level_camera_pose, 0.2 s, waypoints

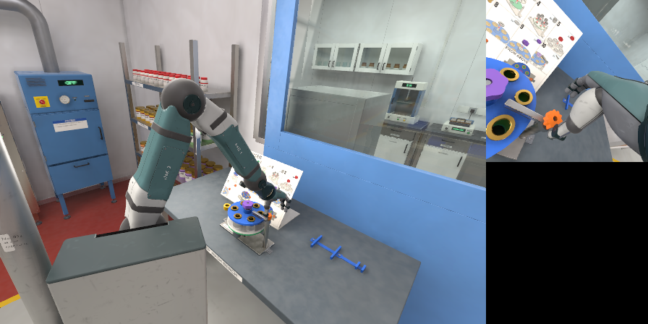R 156 554 772, 8 99 6, 80 -10 59, 82, tips 13 -4 124, 22 93 126, 4 93 125. Base. Camera 729, 2 40 92, 100 -5 0
R539638443508599506580490559082t500500500i500500500m500500500 B500500500

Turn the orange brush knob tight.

R538639444508599506579489560068t507504501m500499500
